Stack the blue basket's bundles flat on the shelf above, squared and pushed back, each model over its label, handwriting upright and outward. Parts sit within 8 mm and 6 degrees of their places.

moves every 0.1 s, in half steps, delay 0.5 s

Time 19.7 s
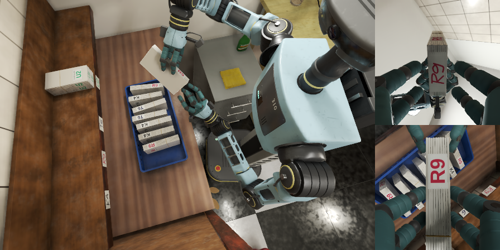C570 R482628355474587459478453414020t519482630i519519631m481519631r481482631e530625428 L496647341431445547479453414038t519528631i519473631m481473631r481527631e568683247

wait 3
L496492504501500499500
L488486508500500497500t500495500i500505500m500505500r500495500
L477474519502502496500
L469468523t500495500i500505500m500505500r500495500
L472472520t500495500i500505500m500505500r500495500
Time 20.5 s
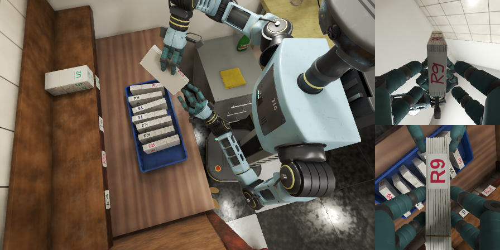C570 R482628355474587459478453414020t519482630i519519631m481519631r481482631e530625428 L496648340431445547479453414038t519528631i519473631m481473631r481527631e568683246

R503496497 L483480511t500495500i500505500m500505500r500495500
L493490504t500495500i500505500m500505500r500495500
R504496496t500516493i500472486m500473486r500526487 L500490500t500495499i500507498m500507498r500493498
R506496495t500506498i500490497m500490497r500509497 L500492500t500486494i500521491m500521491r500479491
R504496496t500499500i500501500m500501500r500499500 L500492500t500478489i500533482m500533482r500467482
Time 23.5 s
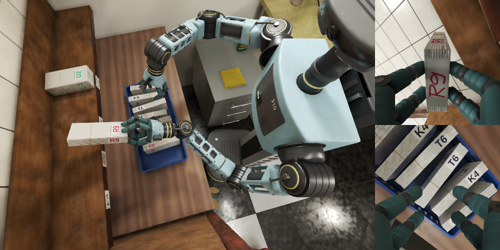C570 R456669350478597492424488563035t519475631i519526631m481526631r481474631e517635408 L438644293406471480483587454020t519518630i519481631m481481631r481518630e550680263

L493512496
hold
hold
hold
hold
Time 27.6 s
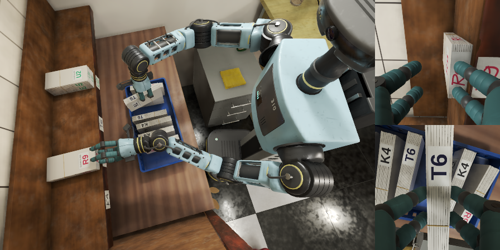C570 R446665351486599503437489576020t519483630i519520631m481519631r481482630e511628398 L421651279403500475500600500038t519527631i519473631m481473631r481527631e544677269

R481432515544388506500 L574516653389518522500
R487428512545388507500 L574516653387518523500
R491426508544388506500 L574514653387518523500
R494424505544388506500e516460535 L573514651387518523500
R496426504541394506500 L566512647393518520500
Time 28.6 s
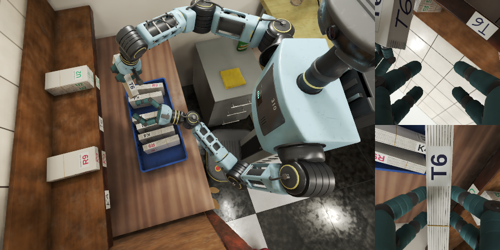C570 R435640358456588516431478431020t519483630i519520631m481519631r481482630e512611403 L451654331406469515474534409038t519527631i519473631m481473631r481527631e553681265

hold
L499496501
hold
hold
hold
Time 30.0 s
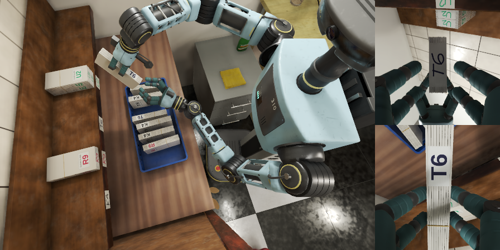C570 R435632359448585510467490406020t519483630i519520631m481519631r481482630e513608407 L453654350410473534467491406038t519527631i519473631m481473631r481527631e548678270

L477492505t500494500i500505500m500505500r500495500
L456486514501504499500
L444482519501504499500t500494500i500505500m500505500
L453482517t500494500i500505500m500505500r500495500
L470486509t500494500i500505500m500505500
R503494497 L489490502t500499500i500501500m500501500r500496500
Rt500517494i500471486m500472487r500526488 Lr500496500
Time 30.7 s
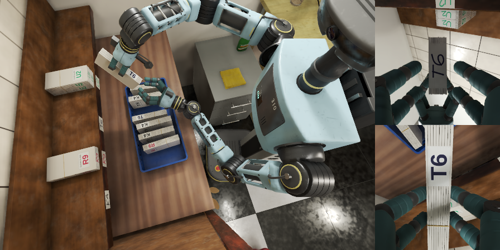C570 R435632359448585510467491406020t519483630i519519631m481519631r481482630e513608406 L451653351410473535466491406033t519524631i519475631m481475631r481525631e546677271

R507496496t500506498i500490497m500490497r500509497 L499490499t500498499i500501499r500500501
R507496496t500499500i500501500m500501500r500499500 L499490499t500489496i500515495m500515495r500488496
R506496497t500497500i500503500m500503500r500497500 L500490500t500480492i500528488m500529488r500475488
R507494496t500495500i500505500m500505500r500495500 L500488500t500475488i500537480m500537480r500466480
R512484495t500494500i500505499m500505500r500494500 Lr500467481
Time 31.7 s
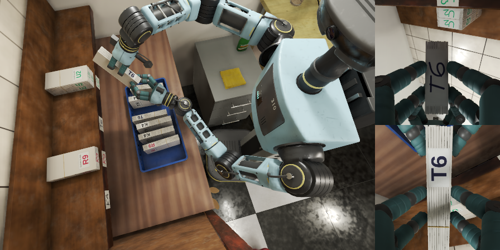C570 R435631359448585510467491406029t518478631i519524631m481523631r481478631e514608406 L443650353411473536464492407020t519517630i519481631m481481631r481518630e541674274

R507534504465558497500 L468498456547502480500
R490576512451582494500e497540506 L447502434575504469500
R481602518439600494500 L432502416598504461500
R479614522434610493500 L426502403611504454500
R482616525429614495500 L423502397616504452500
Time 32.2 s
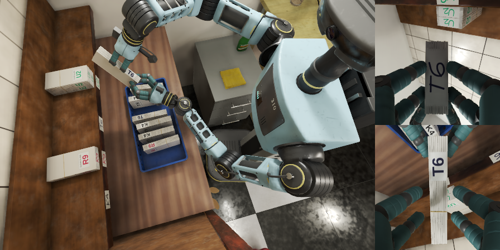C570 R442621357448585510464488407035t518475631i519526631m481526631r481474631e514604407 L443649353411473536464494407020t519517630i519481631m481481631r481517630e541674274

R485616528429614495500 L423502394619506452500
R488614531429614495500 L423502394619506452500
R489614535429614495500e523566531 L426504397615504453500
R492612535432614495500e530566532 L438508413599504460500
R494608538432616495500 L451510433578502469500
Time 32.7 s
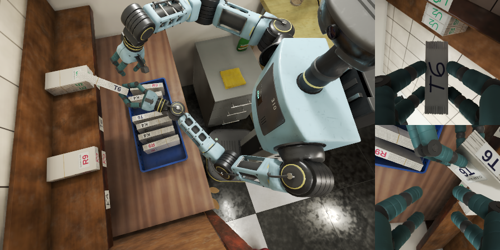C570 R439637360457590506419465452035t518475631i519526631m481525631r481474631e514615409 L431650339406478525467551421020t519517630i519481631m481481631r481517630e540673274

R497606538429616495500 L472508458549502482500
R500604541431614496500 L488504478526500490500
R503596538435604495500 L499500490
R504582534444592495500
R503558524459566497500 L503498497
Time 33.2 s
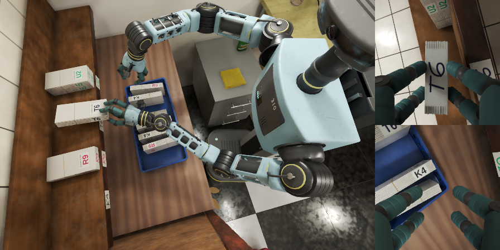C570 R436660366461592494415467541035t518475631i519526631m481525631r481474631e519629415 L416652319402493517490598483020t519517630i519480631m481481631r481517630e536671274

R504534516475542499500
R503516506
hold
hold
hold
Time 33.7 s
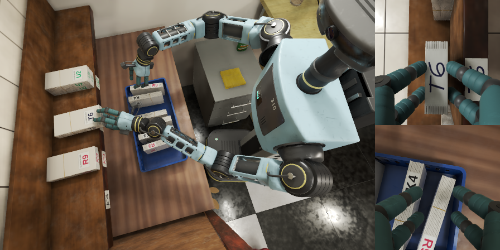C570 R436680374456588483466501594035t518475631i519526631m481525631r481474631e527640420 L413653315401497516497600499020t519517630i519480631m481481631r481517630e535670273

R503502497 L503504497
R503508497 L503510494
R502520496501502499500 L506522492500502500500
R502530496e497504494 L506528489501502499500t500482493i500528487m500528487r500474487
R503534500 L506526489t500494498i500510497m500510497r500491497
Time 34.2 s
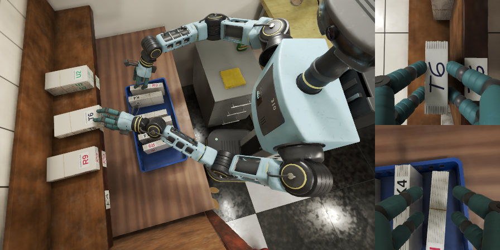C570 R436683375454587482479509597035t518475631i519526631m481525631r481474631e529642421 L413653315401497516497600499020t519517630i519480631m481481631r481517630e535670273

R503532503501500501500 L504516493501502499500t500501500i500499500m500499500r500501500
R501534510 L504506496t500503500i500497500m500497500r500503500
R502536511501502501500 L507500499t500505500i500495500m500495500r500505500
R504532507500508500500 L518498502t500508500i500493500m500493500r500508500
R506524500500512500500 L534498507t500508500i500496500m500495500
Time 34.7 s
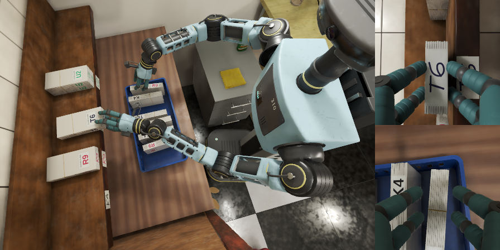C570 R435687375455587483480509598035t518475631i519526631m481525631r481474631e528643420 L414657314401498517498600500021t519517630i519480631m481480631r481518630e537672273

R506512495500514500500r500501501 L551498510t500504500r500504500
R504506493500512500500t500505500i500494500m500495500r500504501 L555494515
R503500494r500504500 L542478524500498500500
R503498497t500505500m500495500r500505500 L520460533500498497500e491490514
Rt500505500i500494500m500495500r500506500 L502456534e474480510
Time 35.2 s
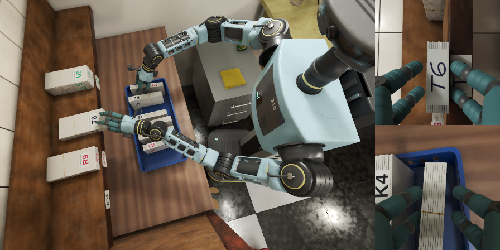C570 R435694377454587484483509598035t518475631i519526631m481525631r481474631e530645420 L416658315402498518498600500037t519526631i519473631m481473631r481526631e538673272

Rt501500500i500494500m500495500 L491462525e465478503
Rt500501500i500498500m500499500r500501500 L478478509e466478499
Rt500510497i500486495m500486495r500514495 L468488495e466478499
R502496496t500520492i500473487m500474488r500528487 L455494487e462474500
R503488497t500525488i500464479m500465480r500536480 L447496484e459470503
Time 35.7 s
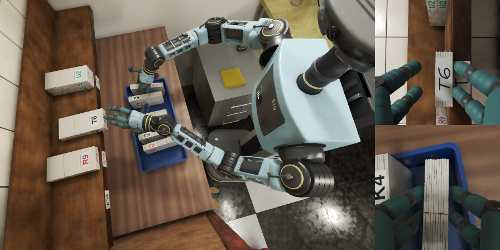C570 R436695376453587487488509599025t518479631i519520631m481521631r481479631e530645420 L422654320401499517499600500038t519527631i519473631m481473631r481527631e541674274

R503458497 L450498484e460468504
R501426499 L455498484e466470504
R501390499t500522490r500533481 L471498489e476478503
R500372497501502501500 Le486488502
R497378494501506501500 L513496499
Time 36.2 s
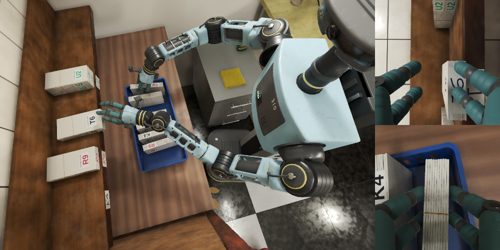C570 R436695376453587487488509599020t519482630i519519631m481519631r481482631e530645420 L415651320401500517499600500038t519527631i519473631m481473631r481527631e534670274

R490394490504510504500 L537492507499498501500r500500501
R479408481505518506500 L567488519488500505500
R470410473508528509500 L591484530476500512500e547538489
R463406469511534512500 L600484543450502525500e543536479
R460402466512538513500 L597486554422504537500
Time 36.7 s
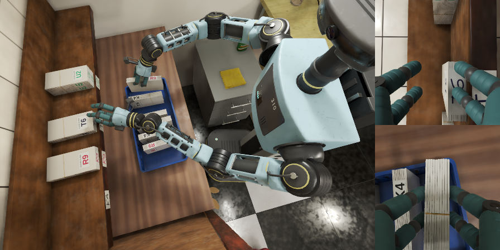C570 R436676376452587487489508599020t519482630i519519631m481519631r481482631e528639421 L409651319401500517500600500038t519527631i519473631m481473631r481527631e530666274

R457402466514540515500 L594490563402504547500e528522471
R456402464514540515500 L591490568391506553500e518516467
R455402466514540515500 L591490571386506554500e509510459
R457402466514540515500 L590488570386506554500e493502452
R459404467511538515500 L584488567389506554500
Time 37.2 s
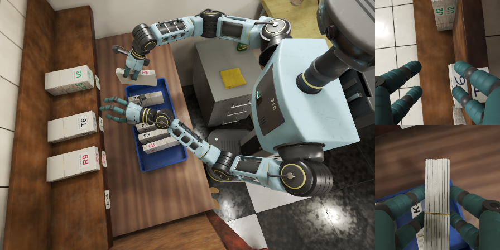C570 R429658372446584501506503600020t519482630i519519631m481519631r481482630e519633414 L425649325402494518490597477038t519527631i519473631m481472631r481527631e538673271

R463412469511534515500 L573488563398506549500
R471430475508526512500 L543488555419504540500
R482452484507518507500 L514488547444504528500
R492474491504510504500 L495488532468502516500
L489490521
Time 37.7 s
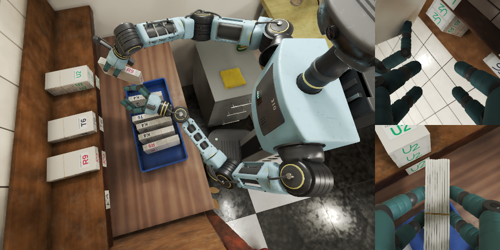C570 R420639366442578523533496594020t519482630i519519631m481519631r481482630e510621397 L442647340408479532461547421038t519527631i519473631m481472631r481527631e540675264

L493494510
hold
hold
hold
L493496504503502500500
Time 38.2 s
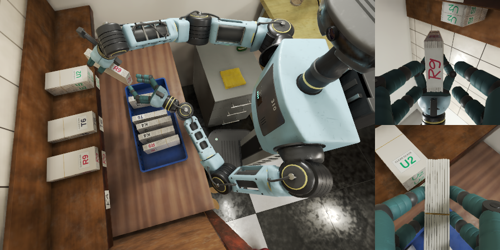C570 R416629363442574534545495589020t519482630i519519631m481519631r481482630e507614386 L446644349413477543455505411038t519527631i519473631m481472631r481527631e534671262

L481494509504504499500t500496501i500505500m500505500r500494500
L465490516507504499500
L457486521507504499500t500495500i500505500m500505500r500494500
L463488518506504500500t500494500i500505500m500505500r500494500
R504496499i500464478r500533482 L478490512t500494500i500505500m500505500r500494500
R504494499 L490492504t500495500i500502500m500505500r500494500
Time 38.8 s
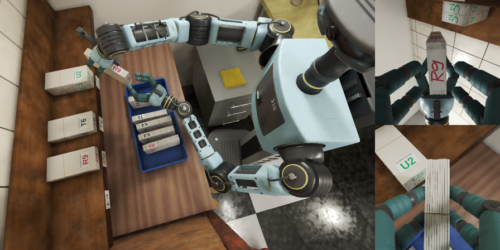C570 R416629363442574534545495589020t519482630i519519631m481519631r481482630e507614386 L445644349413477543454505411038t519527631i519473631m481473631r481527631e533671263

Rt500516494i500472486m500472487r500526488 Lt500496498i500506498m500506498r500493497
R504492496t500506498i500490497m500490497r500509497 L499490499t500487495i500521492m500520492r500480491
Rt500499500i500501500m500501500r500499500 Lt500479490i500533483m500532483r500468483
R506492497t500497500i500503500m500503500r500497500 L500490500t500477489i500536480m500536480r500465480
R506492497t500495500i500505500m500505500r500495500 Li500535481m500535481
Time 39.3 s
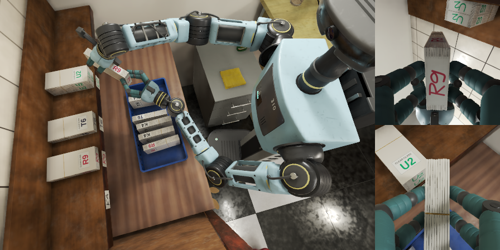C570 R415629363442574534545495589020t519482630i519518631m481519631r481482631e507614386 L438643353414475545452509413024t519519632i519479631m481479631r481519632e530668267

R510482493t500494500i500506499m500505499r500495500 L503492500
R516468491t500496501i500504500 L504492499
R526442481m500502500 L504494499
R533424474e502458485 L503496494503498500500
R532428476 L502498485507498499500
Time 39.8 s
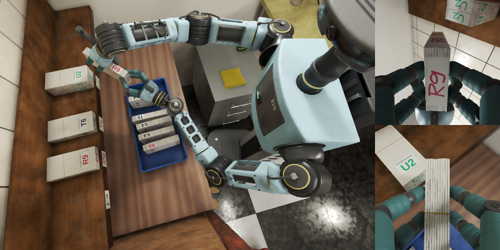C570 R415628363442574534545495589026t519479630i519522632m481522631r481479631e507614385 L437642353414475545452509413020t519517630i519481630m481481631r481517631e530667267

R528448480 L498500466519494496500
R523486484499494499500 L490502427541490492500
R523524481496486496500 L481502389563484485500e533528483
R531574471490472493500 L475506353581478482500e539532477
R542614460488458490500 L472506332593474479500
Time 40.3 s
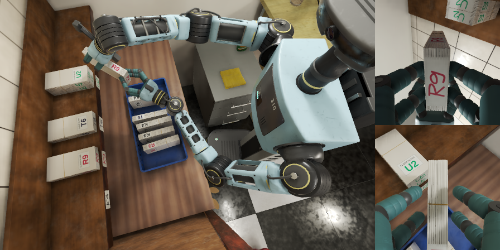C570 R419619361442574534545495589036t519474631i519526632m481526631r481475631e507608384 L437641353414476544452509413020t519517630i519481631m481481631r481517631e530667268

R553644451485448487500 L471506322600472478500
R558658448482442484500e529606575 L470506321603472478500
R561666446481440482500e534600566 L470506318603470478500
R563668444481438482500 L467506318603470478500
R561668443479438484500 L464508326597472478500
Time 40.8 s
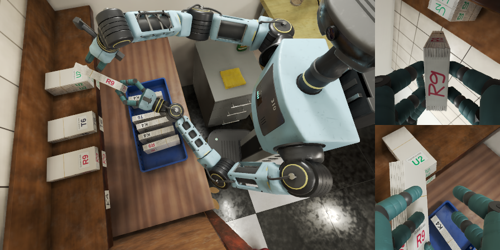C570 R424621356441576526537496593036t519474631i519526632m481526631r481475631e508614390 L434642335408471527462543418020t519517630i519481631m481481631r481517631e537673264

R560666444479438484500 L459510344590474479500
R556654448481442485500 L459512383570480484500
R550636454482450487500e533560515 L463512422548486490500
R538598467488464490500 L476508460528492495500
R525560480492478494500 L488504481
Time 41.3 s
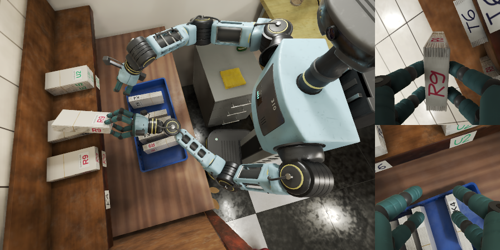C570 R435653345445583495498505600035t519474631i519526632m481526631r481475631e514634403 L427643298402480491485591461020t519517630i519481631m481481631r481517631e543676264

R513528491
hold
hold
hold
hold
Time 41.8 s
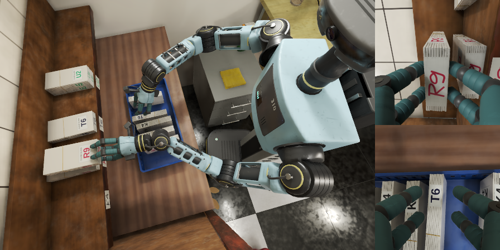C570 R444680335459586469466517592035t519474631i519526632m481526631r481475631e520646406 L420646279403496475496600499020t519517630i519481631m481481631r481517631e540675266

R506500500500498500500 L503504500
R511500500 L504512499499498499500
R515508502 L503524497
R518518502499498499500 L504530496499498496500t500484493i500528487m500528487r500473487
R513532502 L504524496t500494498i500510497m500510497r500490497
R510540502 L504516499t500501500i500499500m500499500r500501500
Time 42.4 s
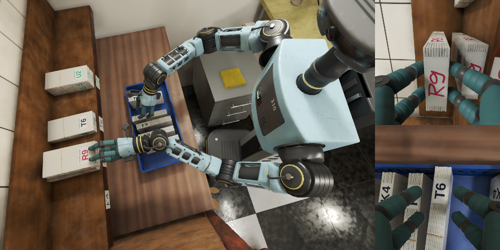C570 R445683335461586466463519591035t519474631i519526632m481526631r481475631e521646407 L419646278403497475496600500020t519517630i519481631m481481631r481517631e540675266

R503540506 L504506499t500503500i500497500m500497500r500503500
R501534510 L506502500t500505500i500495500m500495500r500505500
R498534515 L518500502t500507500i500493500m500493500r500508500
R499536517501504501500 L531498507t500506501i500495500m500496500r500508500e516508493
R502530511501512501500 L538490508i500498500r500504500
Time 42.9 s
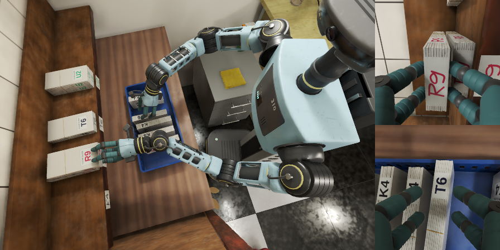C570 R447686335462586465462520590035t519474631i519526632m481526631r481475631e523648408 L420651278403499474499600499022t519518630i519480631m481480631r481518631e541676266

R507522504501520501500 L534482510
R509510497500522500500 L524466508500500497500
R507504496500520500500t500506500i500494500m500495500r500505500 L511456506
Rr500501500 L500460503
Rt500506500i500494500m500495500r500499500 L487474498
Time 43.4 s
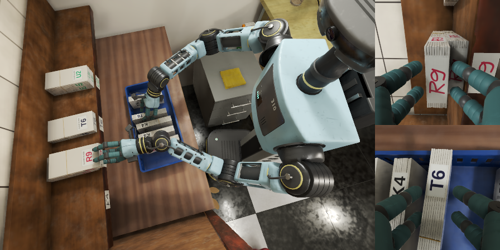C570 R447693337462586466463520591035t519474631i519526632m481526631r481474631e525651408 L422652279403499474499600499037t519526631i519473631m481473631r481527631e544677266

Rt500506500i500494500m500495500 L475488493
Rt500501500i500498500m500495500 L466494490
Rt500502499i500497499m500499500r500501500 L464498487
R503498500t500511496i500484494m500486495r500515496 L468498489
R503494500t500520491i500472486m500474487r500528489 L479500492
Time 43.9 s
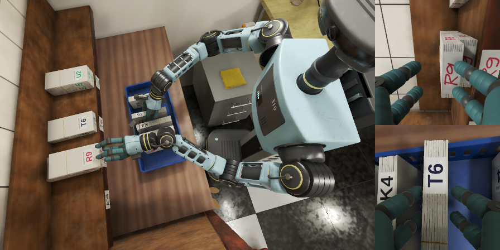C570 R448696338458586471474519595026t519479631i519522632m481522631r481476631e525652408 L425645280403500474500600499038t519527631i519473631m481473631r481527631e543676267

R503486497t500526487i500464479m500466481r500534483 L493498496
R503458497r500531484 L520494504
R501426499i500464480 L549492512499502501500
R501392499t499524489e477460505 L581492528487502504500
R503372500501498501500e473450506 L602494545474502508500
